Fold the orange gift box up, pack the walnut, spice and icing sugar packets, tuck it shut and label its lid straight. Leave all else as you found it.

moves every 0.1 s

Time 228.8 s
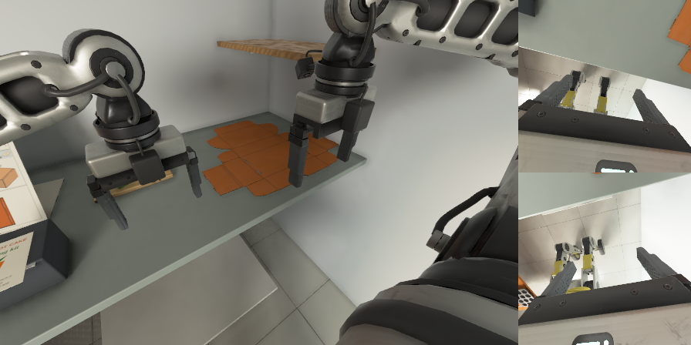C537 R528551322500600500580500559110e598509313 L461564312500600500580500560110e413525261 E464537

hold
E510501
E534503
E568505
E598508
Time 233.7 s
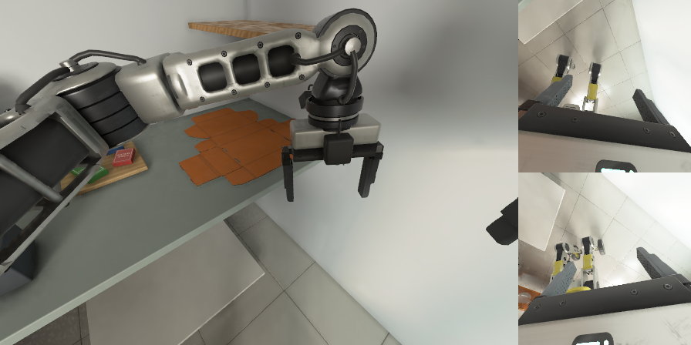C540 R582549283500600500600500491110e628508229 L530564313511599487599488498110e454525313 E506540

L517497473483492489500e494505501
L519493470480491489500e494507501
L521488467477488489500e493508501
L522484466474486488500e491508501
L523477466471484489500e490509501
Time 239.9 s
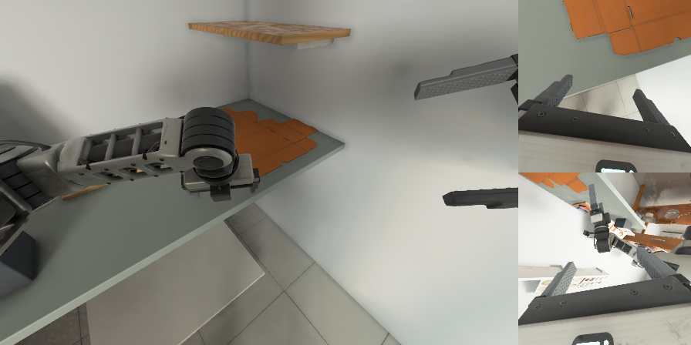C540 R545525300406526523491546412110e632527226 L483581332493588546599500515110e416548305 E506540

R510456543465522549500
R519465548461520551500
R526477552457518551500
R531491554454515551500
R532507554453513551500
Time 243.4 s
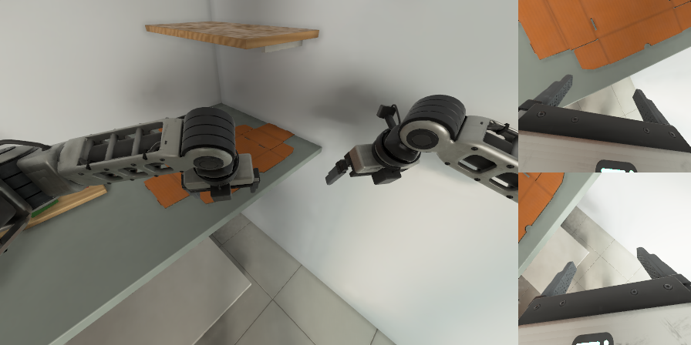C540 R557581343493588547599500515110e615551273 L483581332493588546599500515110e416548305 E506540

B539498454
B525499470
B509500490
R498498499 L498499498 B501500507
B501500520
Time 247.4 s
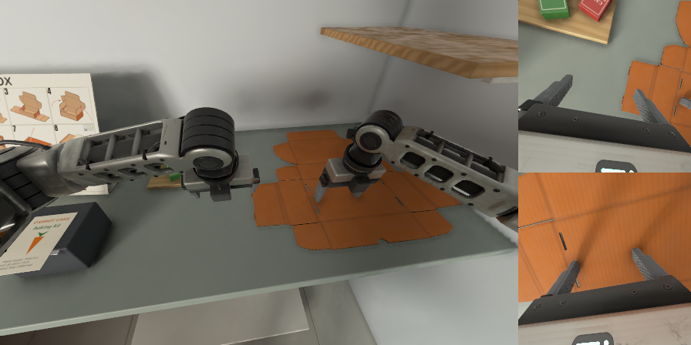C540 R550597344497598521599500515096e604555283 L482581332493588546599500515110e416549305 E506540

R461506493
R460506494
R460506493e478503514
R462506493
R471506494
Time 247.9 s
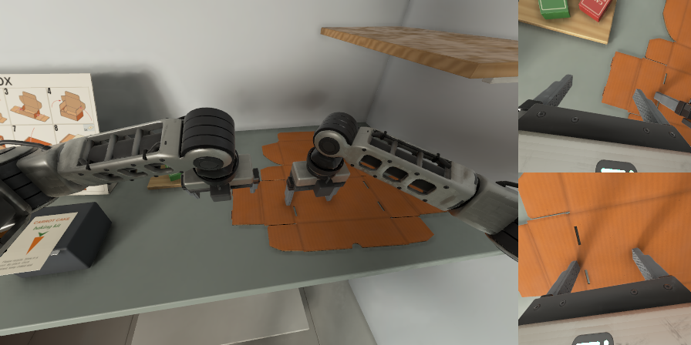C540 R531597341497598521599500515096e593557291 L482581332493588546599500515110e416549305 E506540

R481506496
R491506498
hold
hold
hold
R495507498500499500500
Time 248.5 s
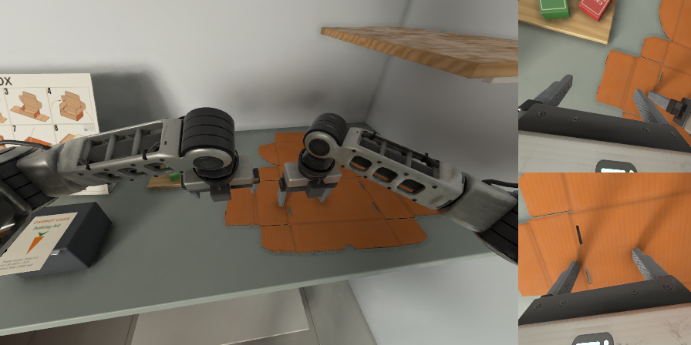C540 R528598341497598521599500515096e590557292 L482581332493588546599500515110e416549305 E506540

R491508497500498500500
R486508496499497500500 L496501500
R482508495499496500500 L492501500e491494497
R479508494499496500500 L491500500e489490497
R480508494499496500500 L492500500e491491497
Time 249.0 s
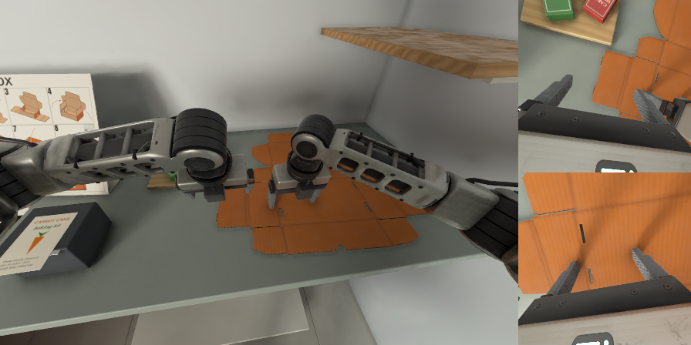C540 R521598339496598521598500520096e586558294 L480581332493588547599500515110e413546304 E506540

R484508494 Le493495498
R489506496499498500500 L498500501
R493502497499498500500
R498497499500499500489 L501500501
R513490507 L511503502498500500500e510496506
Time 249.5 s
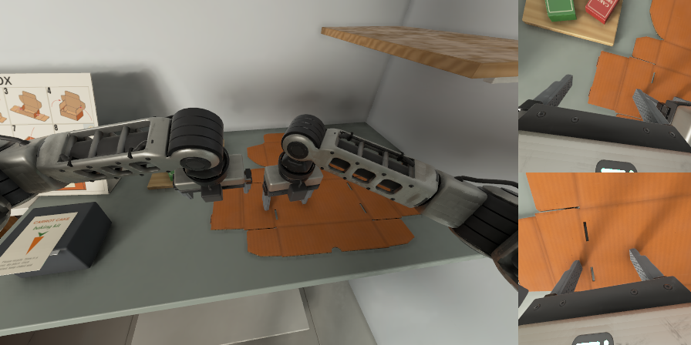C540 R518597337496598520598500522087e583557295 L479581332493588546599500515110e412545304 E506540

R530485516500501500484 L522506503497500500496e519492511
R541490521500502500500 L531509505496500499500e529495513
R545497524500502500485 L535510506495501499496
R546501525 L537510506494501499500
R547502525500502500486 L537510505494500499500
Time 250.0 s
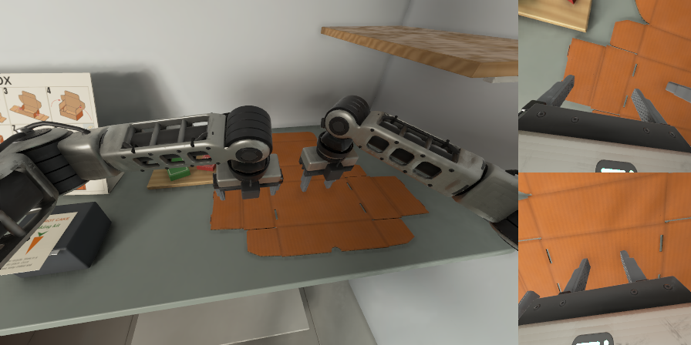C540 R541593350496598520598500520043e594554291 L497586335494593537599500515104e427544310 E506540

R546502525 L537510505495500499500
R546502525500502500486 L537510506495501499495
R547501525 L537510506495501499500
R547501524501502500485 L537510506495501499500
R547501524e504492500 L537510505495500499500
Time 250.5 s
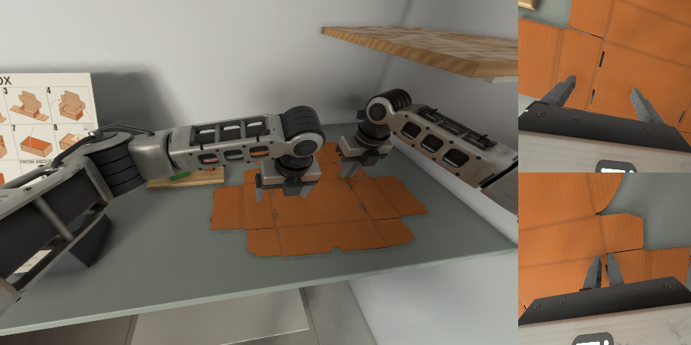C540 R566594364496598520599501516013e599551289 L517591338496596528599501514099e446547312 E506540

R546502525500502499487e499489503 L537510505495500499496
R544502524500502499500 L535511506495501499500
R539502521 L531513505495501499500
R524501513501501500500 L519516503
R508500505 L508517501500500499500
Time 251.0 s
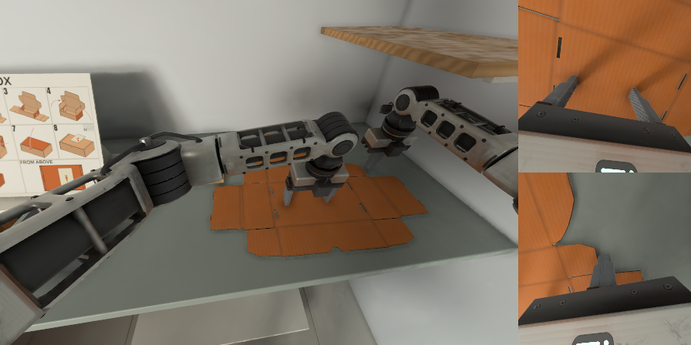C540 R585595374497598521599501514000e597547292 L532597341497598521599500513094e464548310 E506540

R500500501 L500512501
hold
hold
R500501501
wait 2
R501501502
R501502502
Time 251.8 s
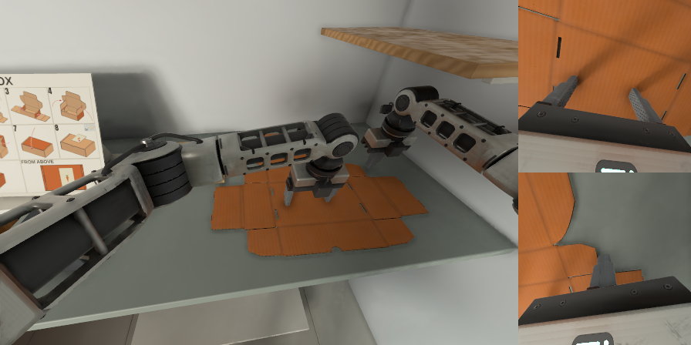C540 R585595374497598521599500514000e597547292 L532598341497598521599500513094e464549310 E506540

hold
hold
hold
R501508501499502500500
R500514500499503500500
R497511500500502500500
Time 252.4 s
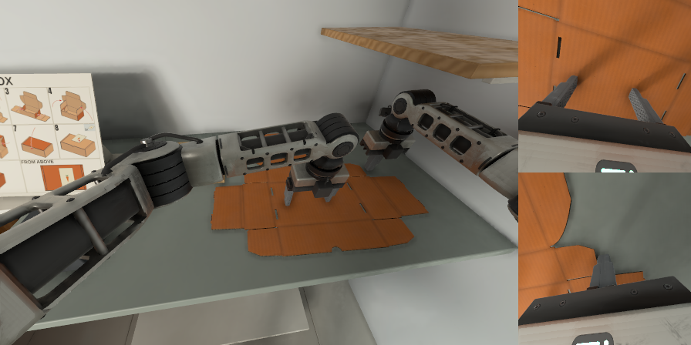C540 R585598374498598520599500511000e596548292 L532598341497598521599500513094e465549310 E506540

R495504500
R493502500
R492501500
R494497500
R494491500499499502500
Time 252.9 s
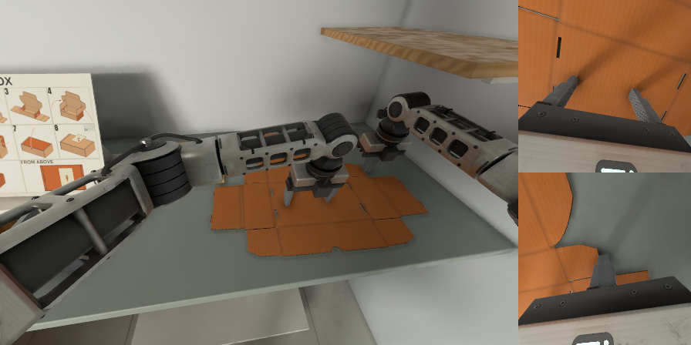C540 R583598374499598521599499510000e596549292 L532598341497598521599500514094e464549310 E506540

R492488500499499509500
R490488500498499517500
R487489501497499521500
R483490501497499521500
R476491500498499520500
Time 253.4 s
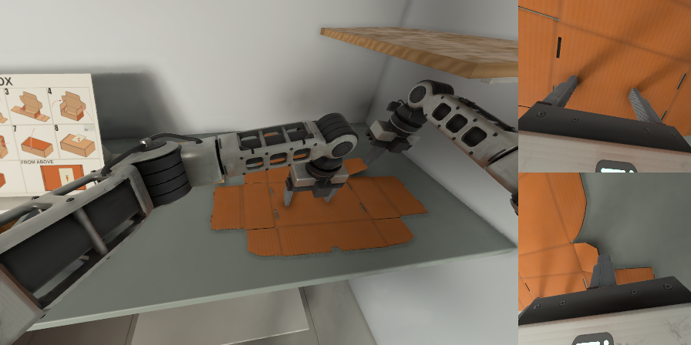C540 R580591374474595519597524510000e596547292 L532598341497598521599500514095e464549311 E506540

R469493500498499518500 L500512500
R467499500498499511500
R472500498
R472501497
R471503498500500501500e499505499
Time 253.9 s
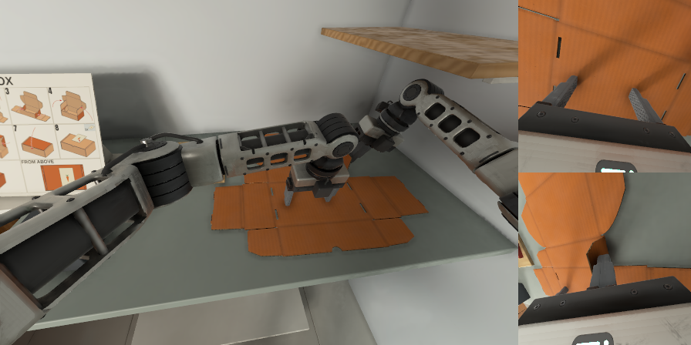C540 R566588372459590516591540510000e594550293 L532597341497598521599500514095e465549310 E506540

R472507498
R474512498
R478519499
R483521499
R491515500
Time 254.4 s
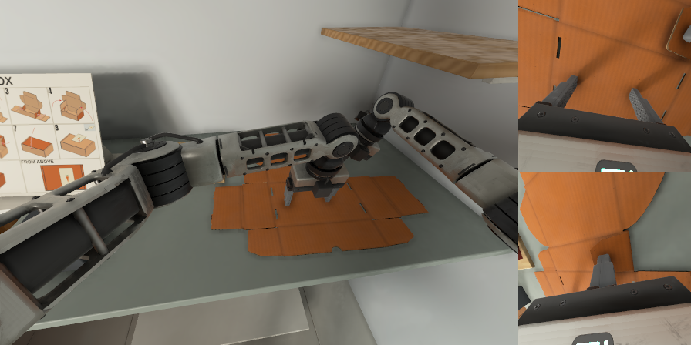C540 R552595371458589517591540510000e592554292 L532597341497598521599500514095e465549310 E506540

R498506499501500500500
R509500488504502499500
R521495475508504497500
R532491468511505496500
R534488465512504496500
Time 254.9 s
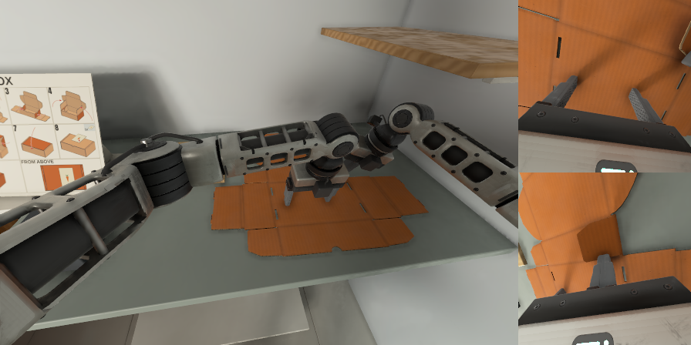C540 R559593362463588529593535510000e606558281 L532597341497598521599500514095e464549310 E506540

R535492462508503493500
R536498459503501491500e534487459
R536504457497500489500 Le498502500
R536507456493499487500
R536508456491498486500
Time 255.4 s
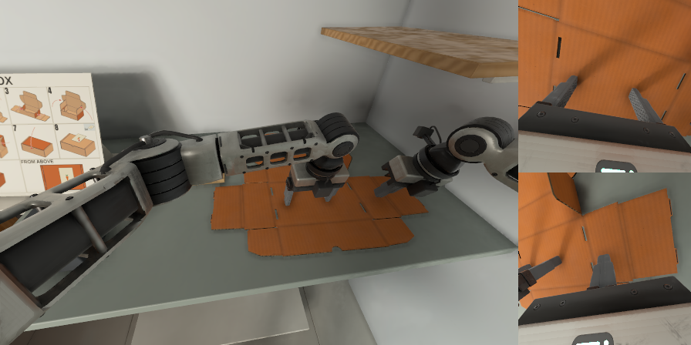C540 R577592339480592533598518510000e624552259 L532597341497598521599500514095e464548311 E506540

R537509456490498486500
R531512462491499488500
R520517473493499491500
R509515485496499495500
R499508494498500498500
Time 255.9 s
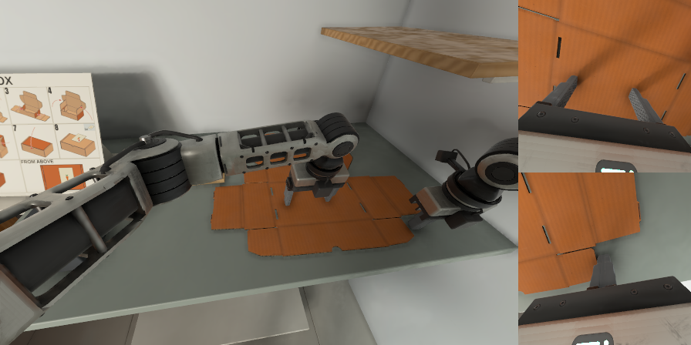C540 R590598322497598522599501511000e629548249 L532597341497598521599500514095e464548311 E506540

R494502499
R491502500
R492499501
R494494501
R493489501499499506500
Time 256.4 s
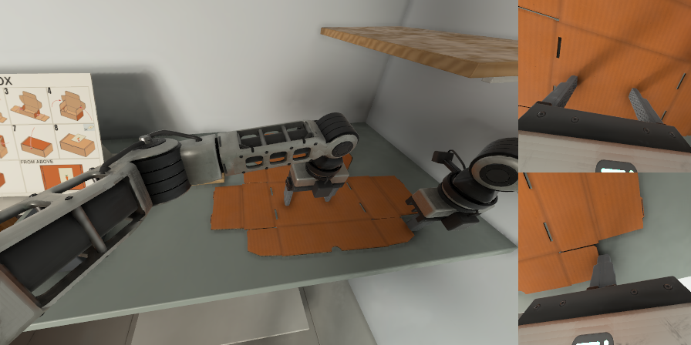C540 R588597321499598521599499510000e628548250 L532597341497598521599500514095e464548311 E506540

R491488501498499514500
R489489501498499520500
R486490501498499521500
R481490501498499521500
R474491501498499520500
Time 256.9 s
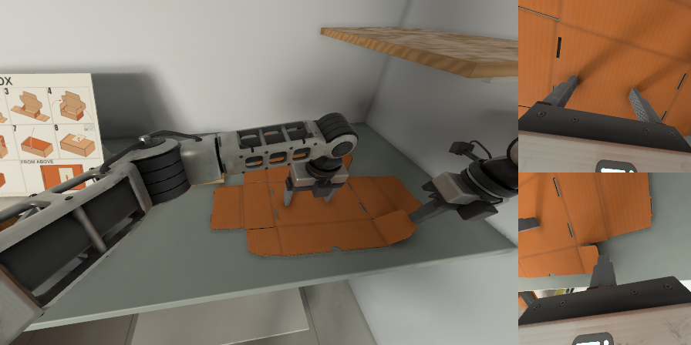C540 R585590321471594518596527510000e629546246 L532597341497598522599500514095e464548311 E506540

R467496501498499515500
R471499500499500507500
R472500498
R472502498
R472505498
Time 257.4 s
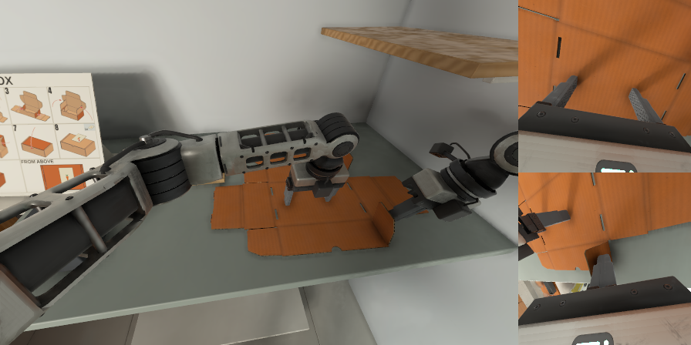C540 R569589320459590516591540510000e628549250 L532597341497598522599500513095e464548311 E506540

R473510498
R476516498
R480521499e495508507
R487517500
R495509501500500501510
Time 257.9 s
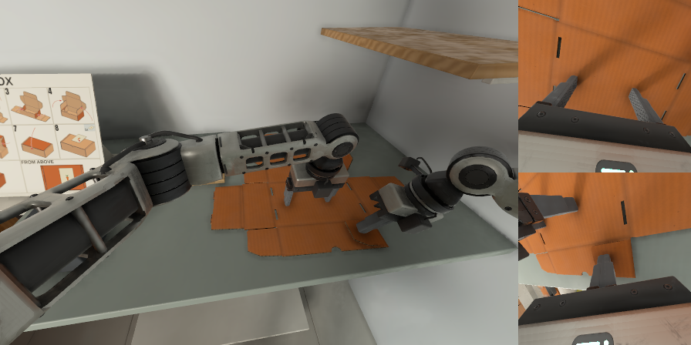C540 R557596319459590517591540510000e625554254 L532598341497598522599500514095e464548311 E506540

R501500513500500499507 L501508501499501500500
R510493532500501494515 L502502502499502500483
R507490543501500491500 L494495505499503500500
R499491537501500488531 L480487507500502500470
R492496528502500487500 L466484510
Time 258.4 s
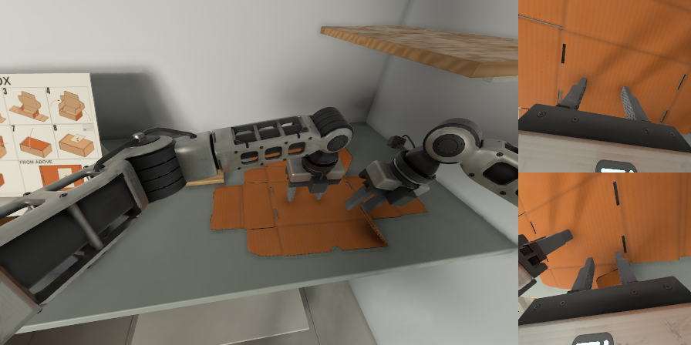C540 R558592332469594517595529511044e618555267 L528595342498598521599500511049e460547311 E506540

R489500520502500487518 L456488512500500500481
R487503514501500489500 L451495516
R485504511501501490516 L452500519500500500486e457499500
R484505508502501492500 L453503522e461499498
R484506507501500493515 L454505524500500500484e467499497
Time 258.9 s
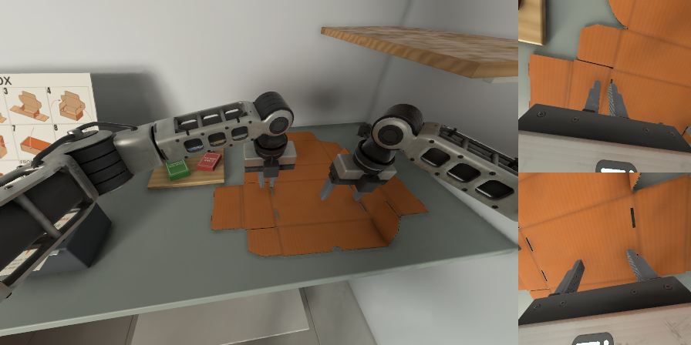C540 R550593340488597520599510510078e608555280 L504592351498598521599500511016e439546312 E506540

R485506507501500494500 L455507525
R484506506501500494500 L455507525
R488511504500500495500 L465505519
R493518503500500497500 L482503509
R498518501 L495501503
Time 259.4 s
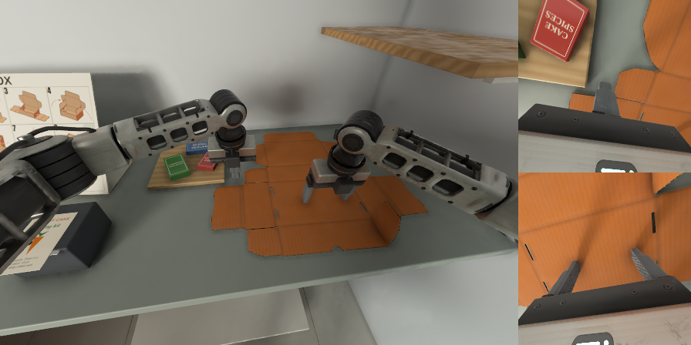C540 R544598343498598521599500511093e600556287 L484595362498598521599499511000e426547310 E506540

R500514500500500500503
hold
L500502501
hold
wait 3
L501501502
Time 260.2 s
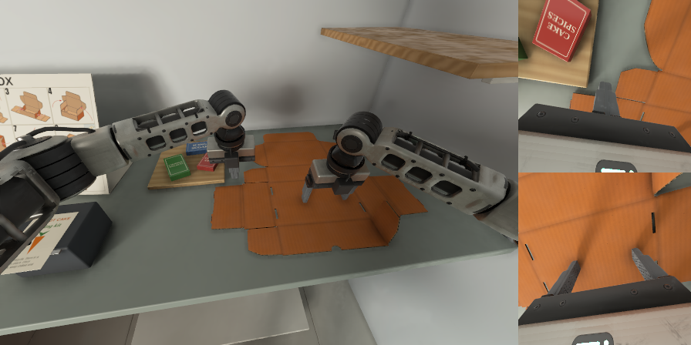C540 R544598343498598522599500511094e600556287 L484595362498598521599500511000e426547310 E506540

L501502503
hold
hold
L501503502
L503508504
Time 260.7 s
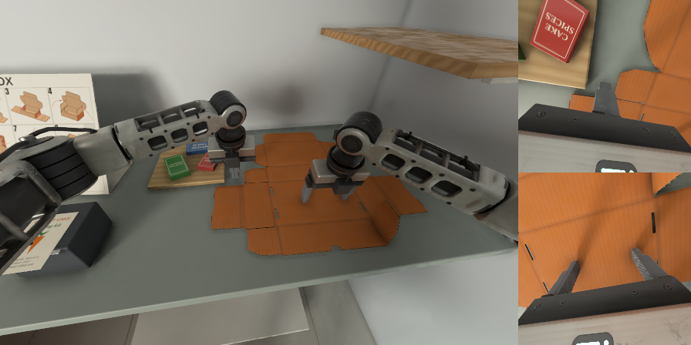C540 R544598343498598522599500511094e600556287 L485596363498598521599499511000e426547310 E506540

L506513506499499500500
L507510505
L508504504
L508502503
L509501502
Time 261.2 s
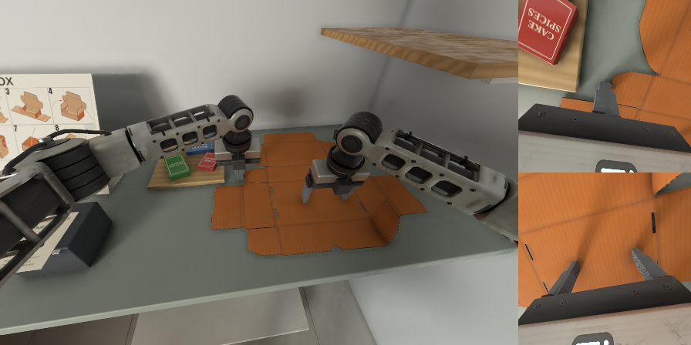C540 R544598344498598522599500510094e600556287 L488598364498598521599500512000e431548311 E506540

L507497501
L506492501
L508487502501501491500
L510487502502501483500
L512489502502500480500e477506492
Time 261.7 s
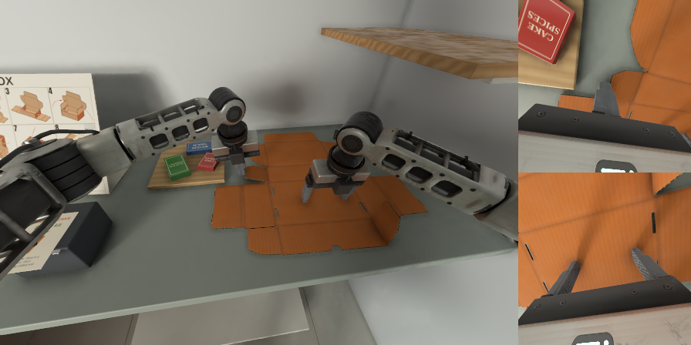C540 R544598344498598522599500510095e600556287 L489593365511597522598486511000e428548310 E506540

L516489503502500479500e482506493
L523489504502501480500e490507495
R499515499 L529492504502501482500
L532498503501501489500
L529500504
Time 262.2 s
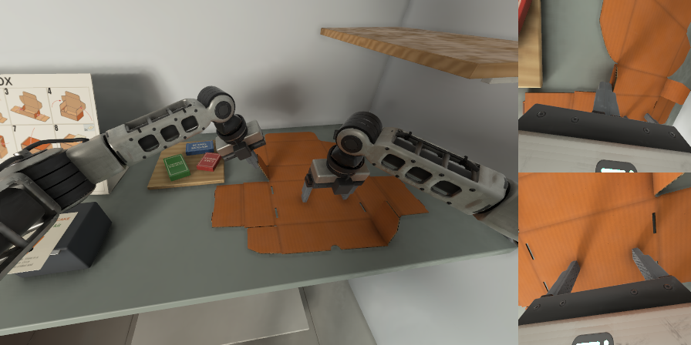C540 R544598344498598522600500510096e600556287 L501588366537589525591460510000e424551308 E506540

L530502504500500499500
L529503504
L528507504
L527512504
L523518504
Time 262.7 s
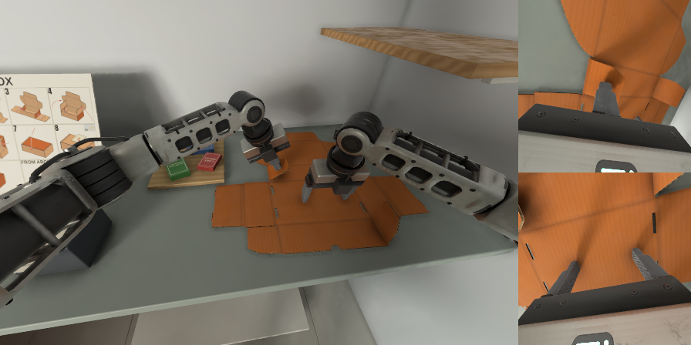C540 R544598344498598522600500510096e600556287 L516592368537589525591460510000e438552311 E506540

L518521503
L510515502
L502506499501500500500
L493500485505498502500e480500498
L483495468508496505500
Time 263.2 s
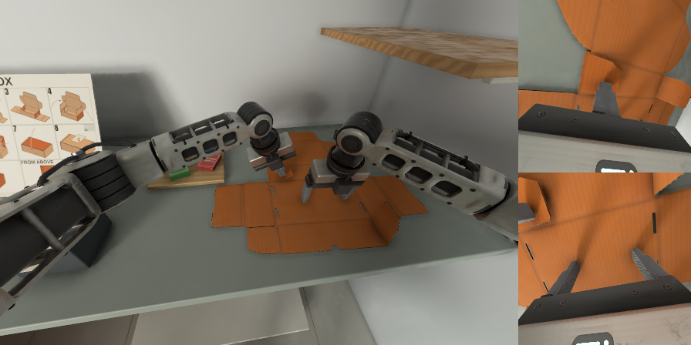C540 R544598344498598522600500510096e600556287 L517595364534589531592461510000e439554311 E506540

L475490460510495507500
L474489458510495508500
L474493455506497510500
L474499453499499511500
L474504452493500511500e489493498
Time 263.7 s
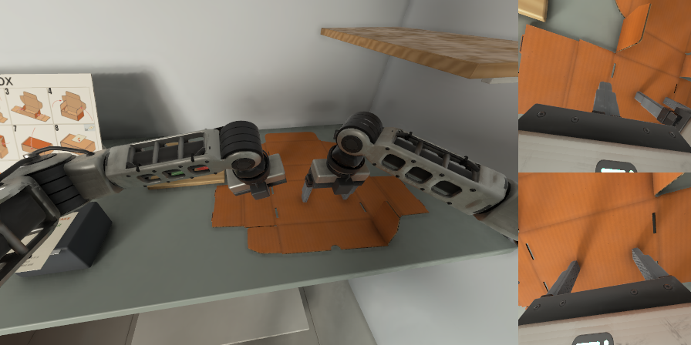C540 R544598344498598522600500510096e600556287 L504591339518590541596475511000e424553308 E506540

L474508450490501512500
L474509449488501513500
L474509450488501512500
L480512460490501510500
L488517473492501508500
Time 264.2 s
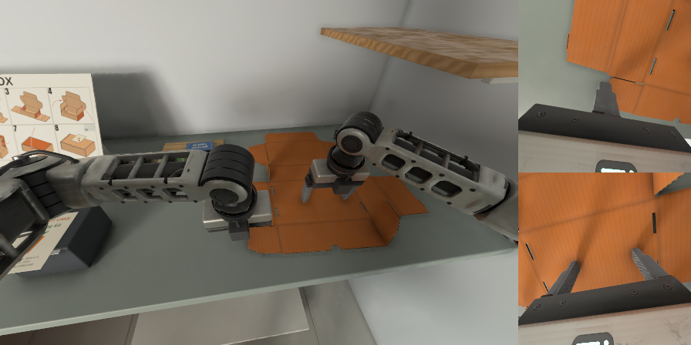C540 R544598344498598522600500510096e600556287 L493596314501597524599496512000e421553307 E506540

L497514486495501505500
L505506496
L509503500
L511502501
L509498501499500499500e507494504
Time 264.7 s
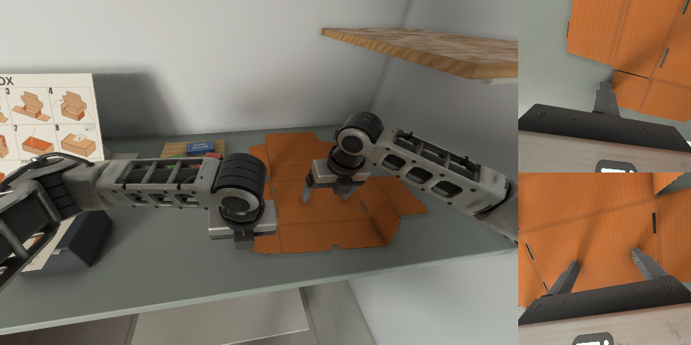C540 R544598344498598522600500510096e600556287 L494598312496598521599502511000e425554308 E506540

L509493501e504488505
L509489502501500491500
L510487503502500483500
L511487504502500479500
L514488505502501479500
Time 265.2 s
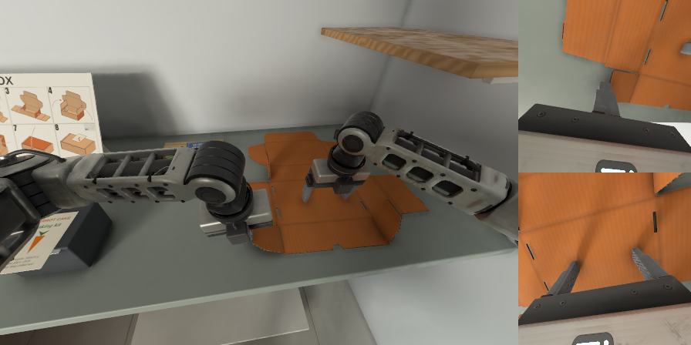C540 R544597344498597522599500511096e600556287 L496593312513597522598484511000e418552306 E506540

L520489506502500479500
L527490508503500480500
L531496508502500486500
L529499505
L529500504
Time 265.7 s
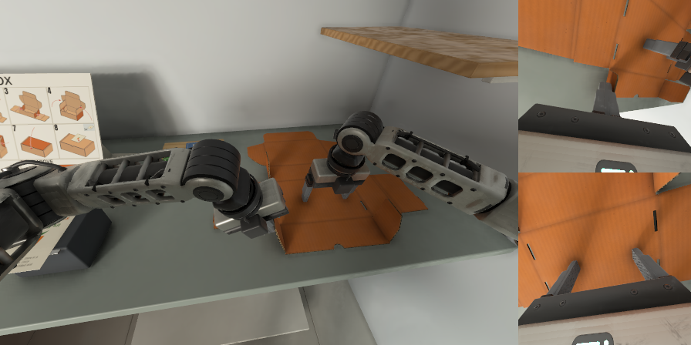C540 R544597344498597522599500511095e600556287 L510588314537589525591459510000e418556304 E506540

L529501504e529499511
L528506504
L527511504
L524516503
L520521503
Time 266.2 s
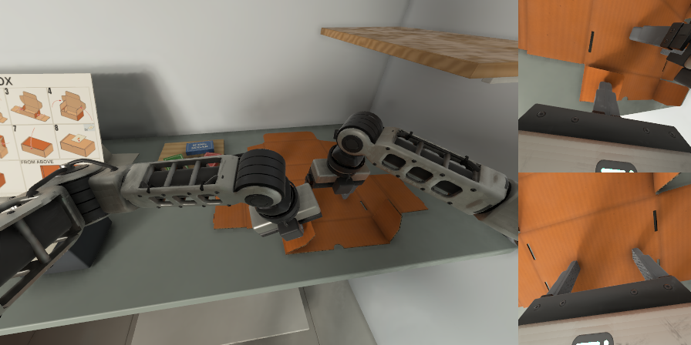C540 R544598344498597522599500511095e600556287 L524594316537589525591460510000e432558308 E506540

L512517502
L503506501
L491493500
L476478498499500500510
L464477498500502501506
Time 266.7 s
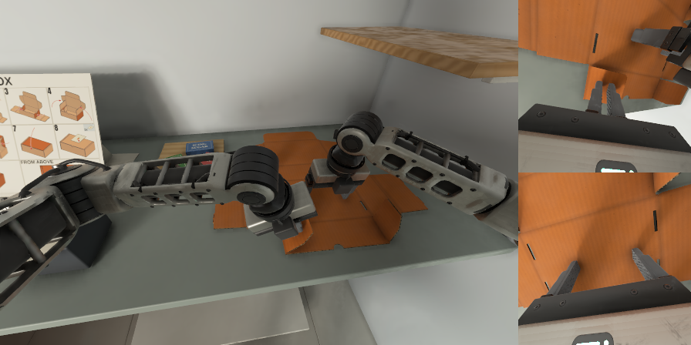C540 R544597344498597522599500511095e600556287 L518590315537589525591460510007e430558308 E506540

L461487497501506503500e465487493
L469495497501509507507e475485496
L481495499502512509511
L488495499502515511500
L490495499502515511507
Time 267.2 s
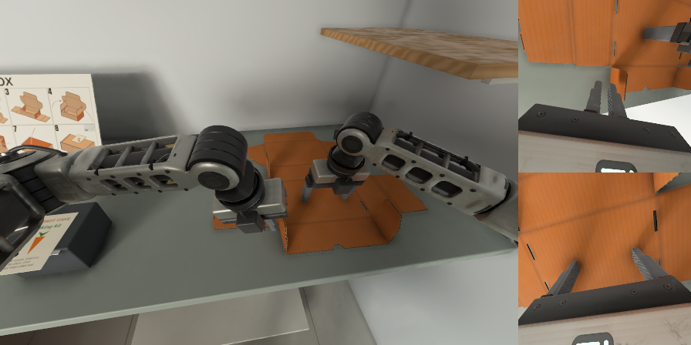C540 R544598344498597522599500511095e600556287 L506586313529593521596473489020e420551307 E506540

L492495500502515510500
L494496500502515510508
L496496500502515509500
L498496500502516508508
L499496500502516508500
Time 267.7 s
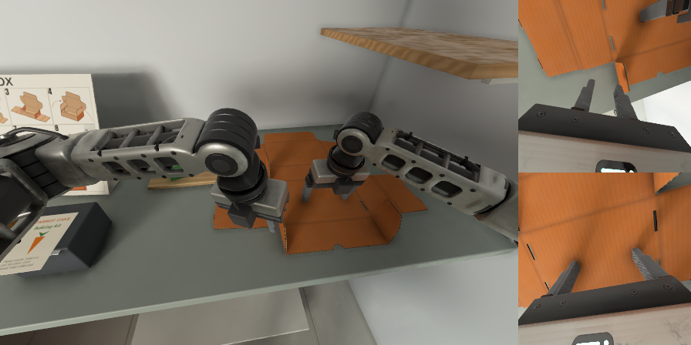C540 R544598344498597522599500511095e600556287 L503584313519596519591490460036e422545309 E506540

L500496501502516508509
L502496501502516508500
L503496500501517507509
L503497500501517507500
L504497501502517506508
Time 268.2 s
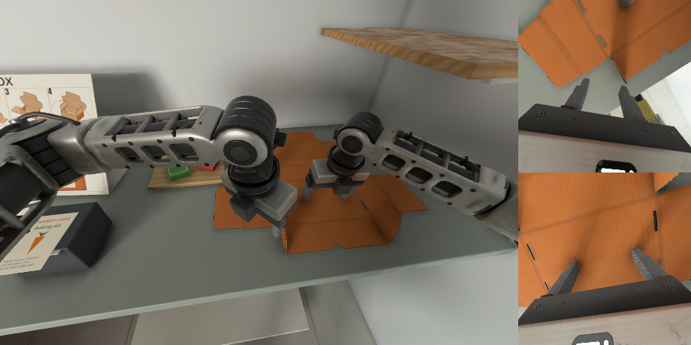C540 R544598344498597522599500511095e600556287 L505581312511598517575504434062e428541311 E506540

L505497501501516506500
L506498501501516506508
L506499501501517506500
L506500501500517506500
L504501501500511504500
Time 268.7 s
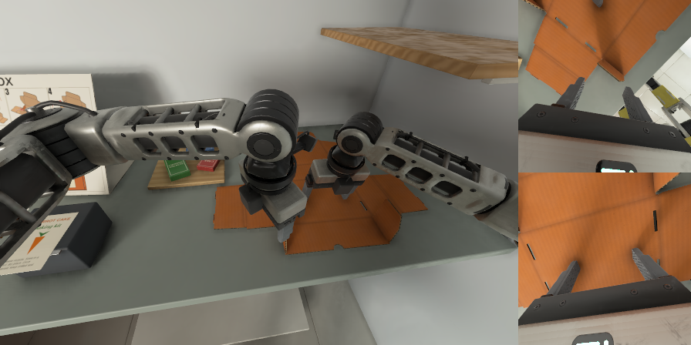C540 R544598344498597522599500511095e600556287 L508580312505599516551512415070e434538313 E506540

hold
hold
L503501502500507502506
L506503502500515505511
L508504501499517506500
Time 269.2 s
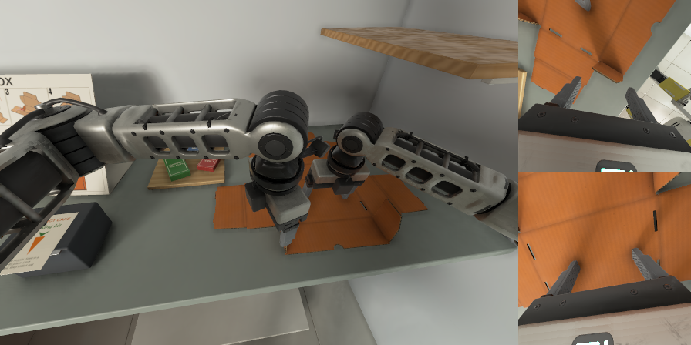C540 R544598344498597522599500511095e600556287 L509581312503599516536514408081e437537313 E506540

L508505502498517506504
L509506502498517505500
L508506502499516505500
L505504501499510503500
hold
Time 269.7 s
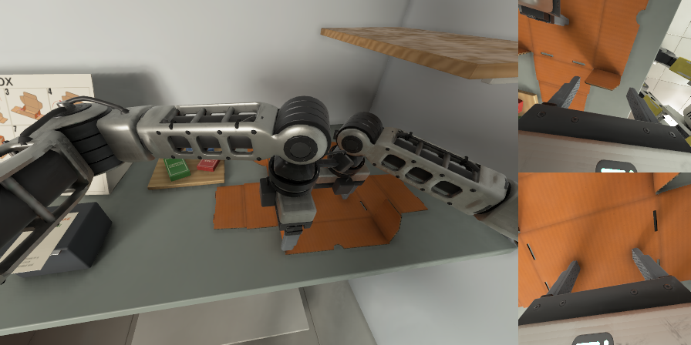C540 R544598344498597522599500511095e600556287 L513583313498599514511514402085e443537314 E506540

hold
hold
L500501501500500500500
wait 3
L501508505
L503514509e500503500
L502509512
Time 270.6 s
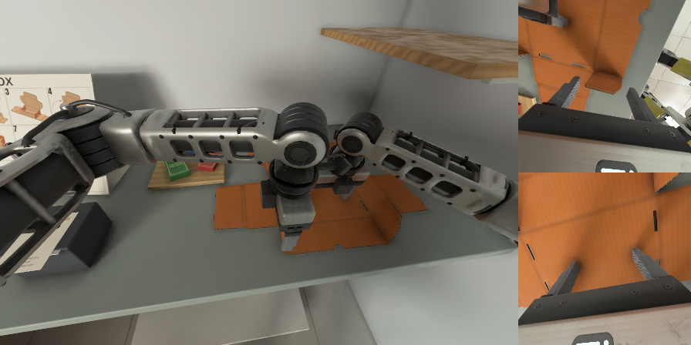C540 R544598344498597522599500511095e600556287 L513586314498599513511514402085e443537314 E506540

L500499514
L498490516
L498486518
L498489520
L498493520
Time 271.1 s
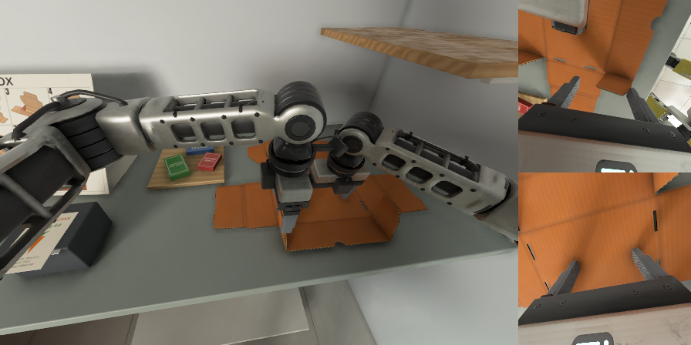C540 R544598344498597523599500511095e600556287 L513581320499599513511513401086e442535314 E506540

L497496520
L497498520
L497500520
L497502521
L497504521
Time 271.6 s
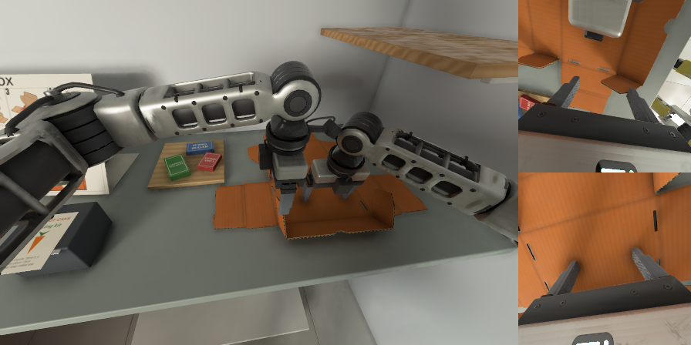C540 R544598344498597523599500511095e600557287 L512577329499599512511512401086e442533314 E506540

L497506522
L496509525
L496513527
L496517525
L497520522
